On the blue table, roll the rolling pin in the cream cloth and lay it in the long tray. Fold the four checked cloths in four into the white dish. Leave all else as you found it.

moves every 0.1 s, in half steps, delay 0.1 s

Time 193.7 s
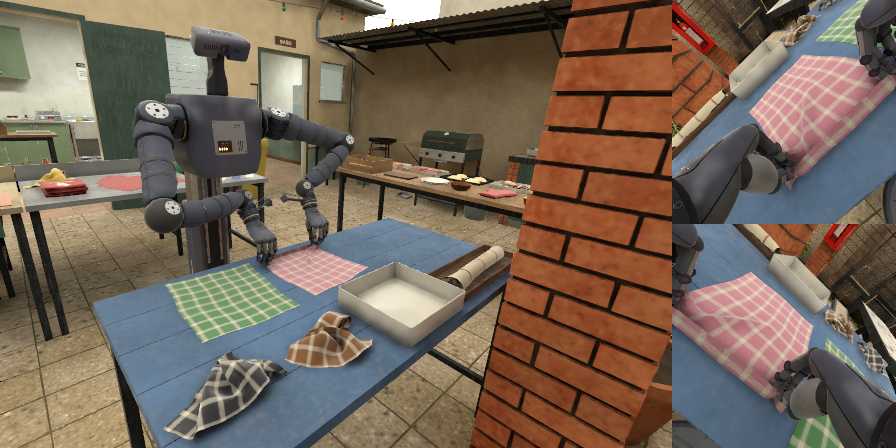C518 R446622522500600500578500438000t516548620i528552624m503555625r488551622l472553609e389569466 L485622561499600500442499582000t515459625i522447627m504450625r487453622l472451609e512532638

R518466479i492483492m501489495 L520470484
R520466478t504528484e511476483 L520472484
R520468478501500503500i494481491m502488495r500499500l501499500e511474483 L521474485504500502500
R520468478503500503500i500477489e509476484 L524472484
R521468476503500503500 L524472484504498502500
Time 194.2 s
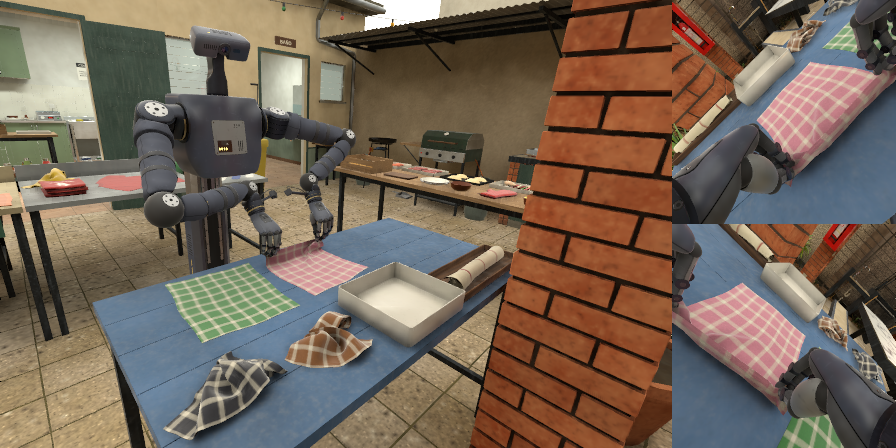C518 R451613517499600502578502438000t515550620i522556626m504556626r488549622l473551610e391563462 L489614556499600501442498582000t515459625i522447627m504450625r487453622l472451609e513528638

R521468476501500503500t505527483m500487493 L524474484504498502500
R522472474502500505500 L525476482504500502500
R524474473502500505500 L527478481506500502500
R525474472504500506500 L527478481507500503500
R526474470505500509500 L528480479509500504500e513478479
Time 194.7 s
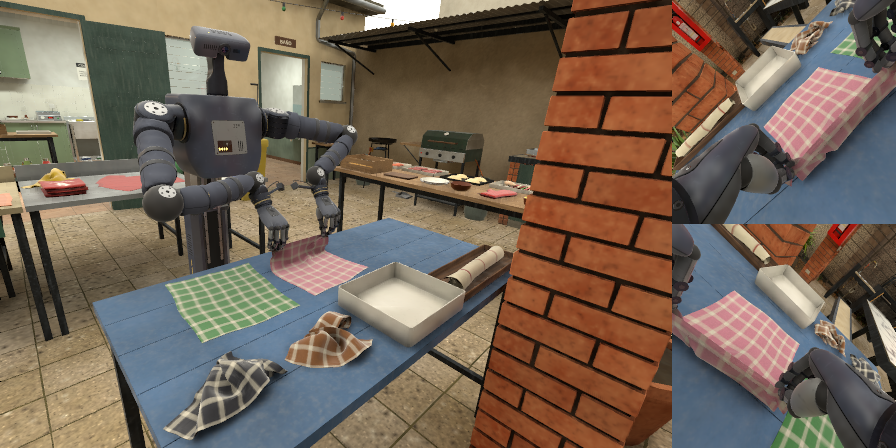C518 R458606511495600505578507438000t514550620i521557626m502556626r488549622l473551609e393558458 L495607551496600506442493581000t515459625i522447627m504450625r487453622l472451609e514524635

R528478469505500509500 L531482478511500505500
R528482469505500509500 L531484478511500505500
R528490469507500509500 L531492478508500506500
R529496467507500509500e508480492 L531498478508500506500
R529504467505500509500e509482493 L532504476510500507500
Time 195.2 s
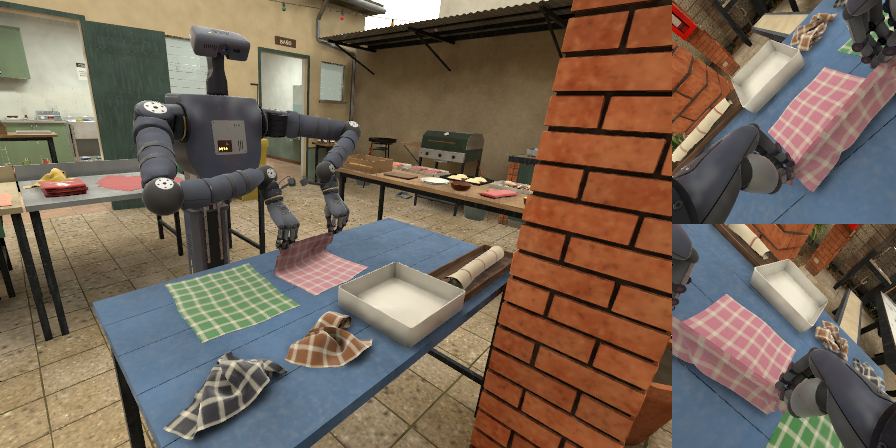C518 R467602503486598512577519439000t514550620i521557626m502556626r488549622l473551609e395552456 L503604544489598515443482580000t515459625i522447627m504450625r487453622l472451609e518520628

R529512467507500509500 L534510477510500507500
R529516467506500511500 L532516476510500507500
R529518467506502511500 L532518476511500505500
R528520469507502509500t506526484 L530520480511500505500
R526522470505500509500 L529520482510500507500
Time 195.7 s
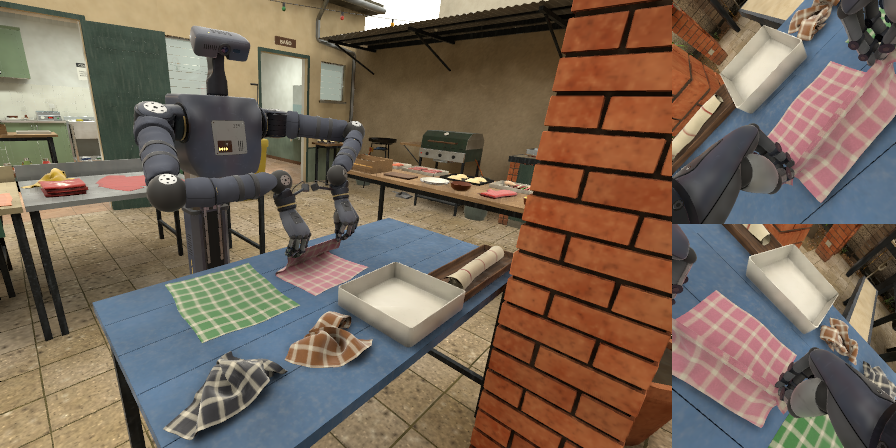C518 R475607495477595519575530441000t514550620i521557626m502556626r488549622l473551609e398551457 L510608537483596524445471578000t516459624i522446627m504450625r487453622l472451609e521520617

R525524472505500509500 L529520482508498506500e506498459
R523524471504500506500 L527522483509498504500
R523526471504500506500 L527524483507500503500
R522530473504500506500 L527526483507500503500
R522532474503500508500 L526528485507500503500
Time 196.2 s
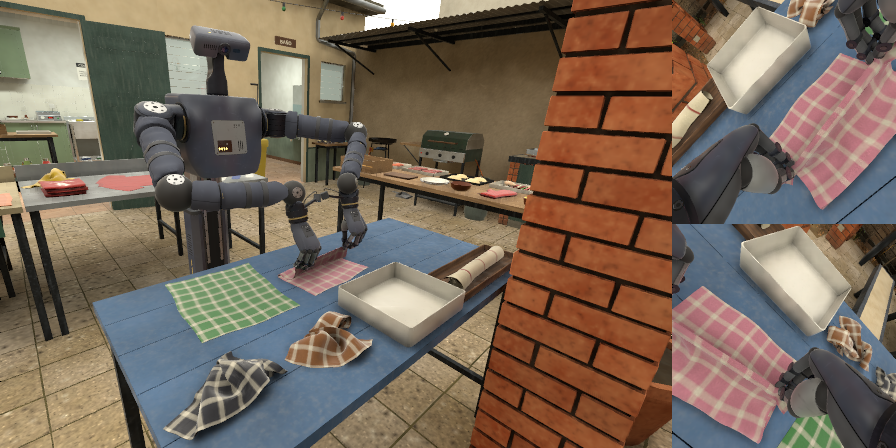C518 R482614489471593524573538442000t514550620i521557626m502556626r488549622l473551609e402552460 L516614531478593530446463575000t516459624i522446627m504450626r487453622l472451609e522521607

R520532474503500508500 L523528486507500503500
R516528477504500506500 L520526489507500503500
R512522481503500503500 L516522494506500502500
R506514485501500503500 L512514498504500502500
R502508490 L508508501
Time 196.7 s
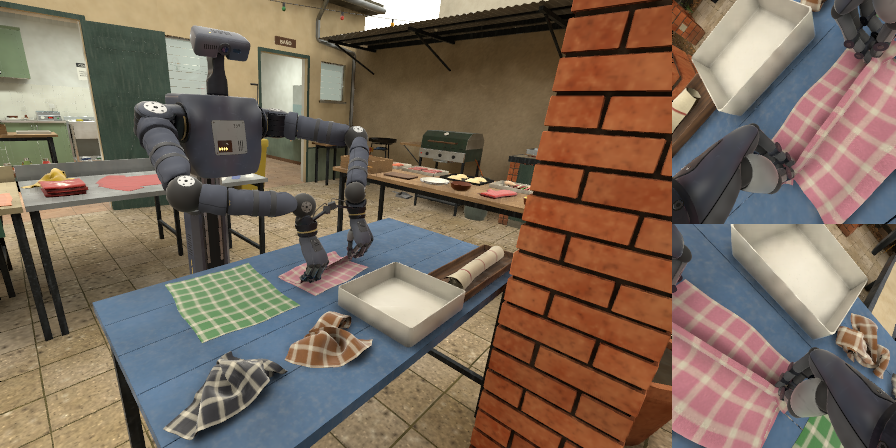C518 R485620485467591527571542444000t514550620i521557626m502556626r488549622l473551609e406553464 L519619528476591534447458574000t516459624i522446627m504450626r487453622l472451609e522524599

R499504493
L505504504
hold
hold
R498502495
R499504493499500502500 L505504504502500501500
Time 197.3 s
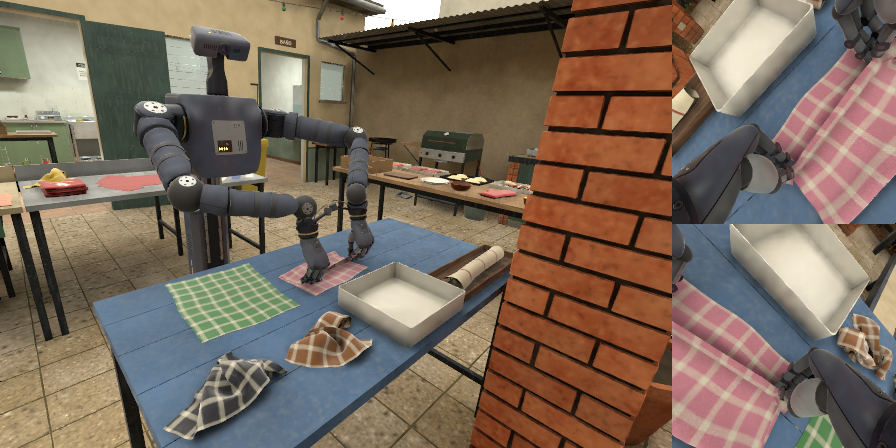C518 R486620485467591527571542444000t514550620i521557626m502556626r488549622l473551609e407553464 L520620528476591534447458574000t516459624i522446627m504450626r487453622l472451609e522524599

R499506493 L507506503
R501506492500502504500 L508508501504500502500
R501510492 L509512499
R502512490501500503500 L510514498504500502500
R501512492501500503500 L509512499
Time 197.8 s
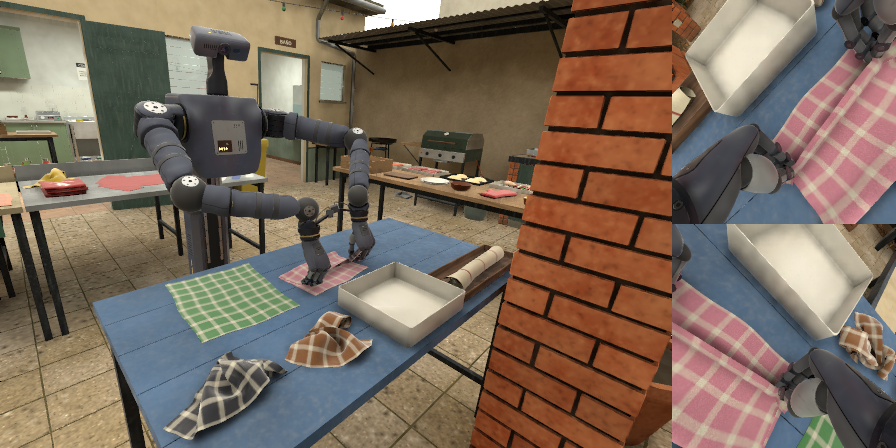C518 R486622484465590528570544444000t514550620i521557626m502556626r488549622l473551609e408554466 L521622527474590536448456573000t516459624i522446627m504450626r487453622l472451609e521526596

R500508494 L507508499
R499506493499500502500 L506506500503502499500
hold
R497502497499500502500 L505504504502500501500
hold
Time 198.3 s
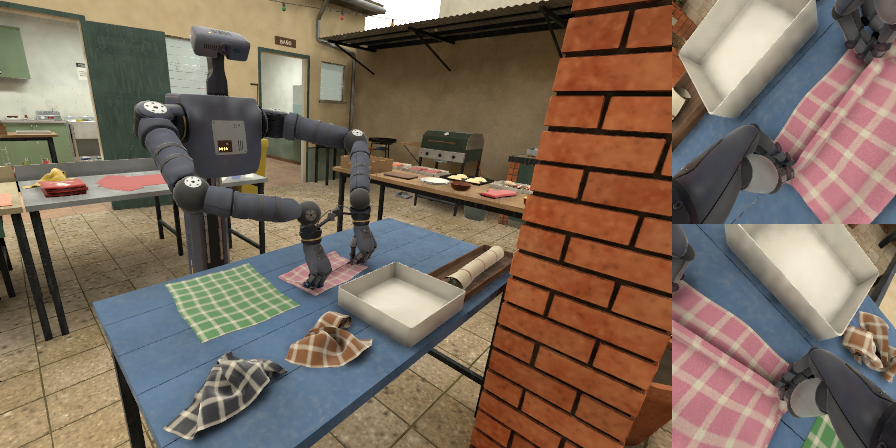C518 R487624484465589528570545444000t514550620i521557626m502556626r488549622l473551609e409554467 L522623526474589537449455573000t516459624i522446627m504450626r487453622l472451609e521527595

hold
R498500495
R500500500500500500500 L500500500500500500500
hold
hold
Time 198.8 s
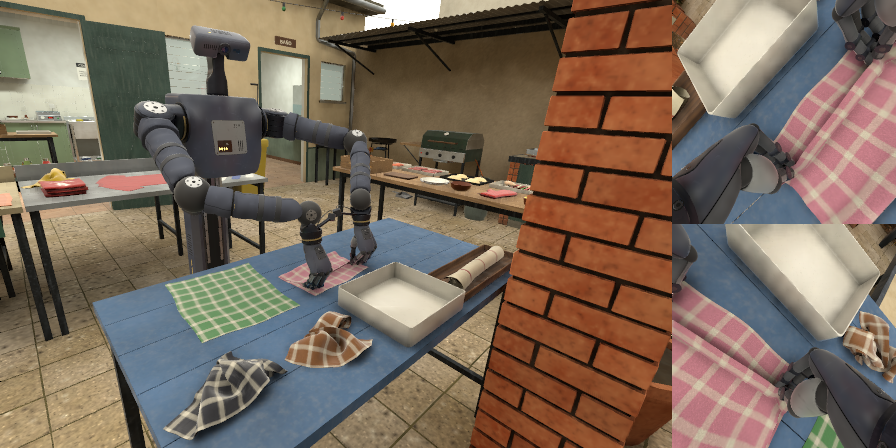C518 R487624484465589528570545444000t514550620i521557626m502556626r488549622l473551609e409554467 L522624526473589537449454573000t516459624i522446627m504450626r487453622l472451609e521527594

L501500503
R500500500 L500500500
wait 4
R497498497t505521488i499480491m502490495r500502500l499502500 L503500503t504466481i497523489m501509494r500497500l499498500
R497498492499500502500t503503498i500492496m502499498r499508500l500505500 L504500506501500498500t502485493i498506497m500498498r500489501l498493501
R499498491t502483503i500506499m502508499r500515500l498514500 L505500504t500508499i499492499m500488500r500485501l499482501
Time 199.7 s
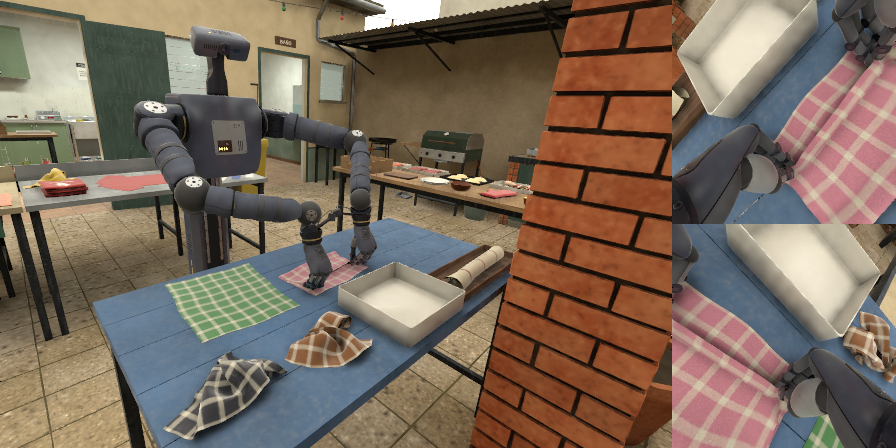C518 R487624484464589528569546444000t514550620i521557626m503557626r487552622l472553609e409554467 L522624526474589537449454573000t516458624i522445627m504448625r487449622l472448609e521527594

R503498493t501476504i500509499m501510499r500511500l499515500 L506498500t499515500i499491498m500485500r500485500l500486500
R506498492t501475504i499509499m500510500r500509500l500511500 L508498497t499518501i500488498m500486500r500490499l501491499
R507496494t500488502i500506500m500505500r500505500l501506500 L506496492t499511501i500492500m500494500r500494499l501495499
R507496494t500497501i500502501m500501501 L505498493t500503500i500497500l501496500
R506498496t500501500m500499500 L505498493
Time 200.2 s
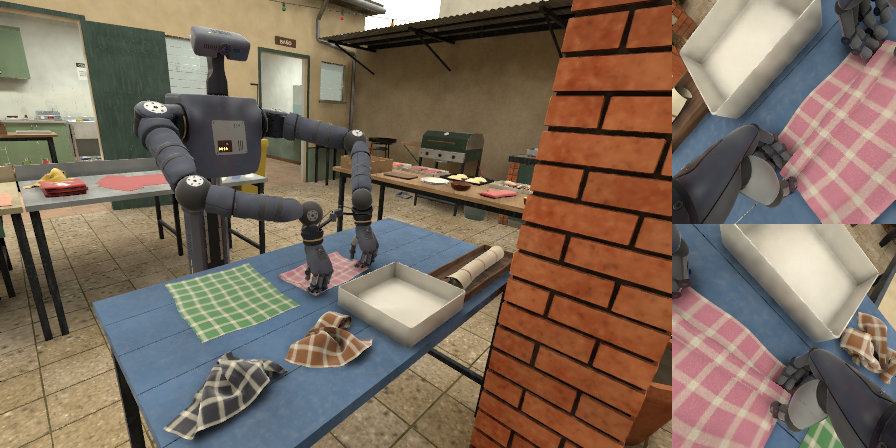C518 R488623482464589528569546444027t515525624i521568625m504568625r487566622l472569610e411553467 L524623525474589537448454573027t515474624i521433625m504433625r487433621l472432609e521527594

R503498497i500499500m500499500 Lt500499500
hold
L500500500
hold
hold
R503498497 L503496497
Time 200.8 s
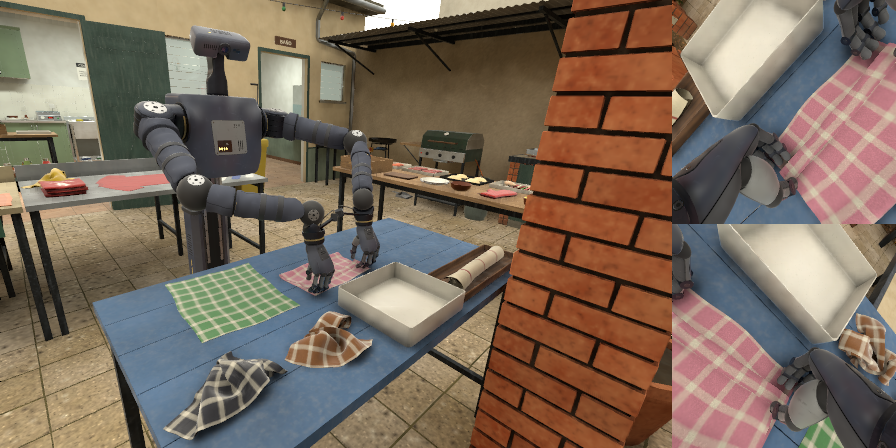C518 R489623481464589528569546444025t515526624i521567625m504567625r487567622l472569610e411553467 L524623524474589538448454573026t515473624i521433625m504433625r487433621l473431609e521527593

R507494494499500497500 L507492494
R512486492 L512486488498498499500
R514482488499500497500 L513480484497498497500
R514474488498500495500 L513474484495500496500
R511468489497500492500 L512468488493502497500
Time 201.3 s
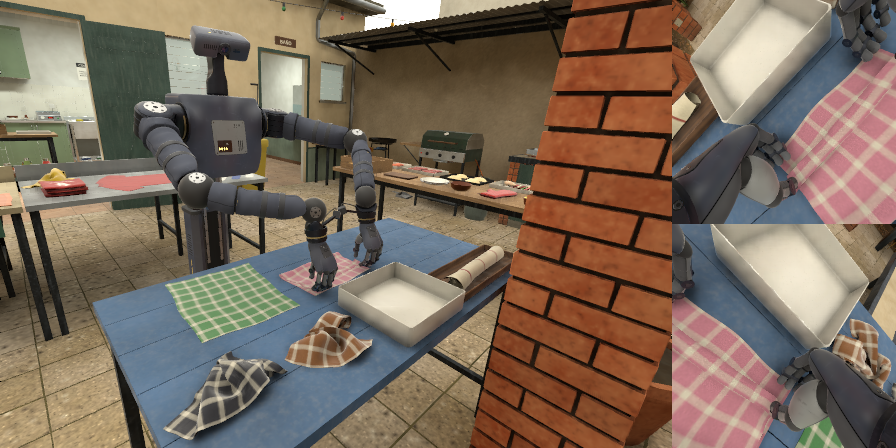C518 R492619479466590527571543444025t515526624i521567625m504567625r487567622l472569610e412551467 L527619521475590535447457573026t515473624i521433625m504433625r487433621l473431609e521526592

R503464493493500491500 L507464494491504496500
R495462496491500490500 L502464501488506493500
R487462499490500487500 L498464504487506490500
R484462497490500487500 L500464506486506492500e504474532
R477462497492500488500e468486469 L499466508488506493500e502478536
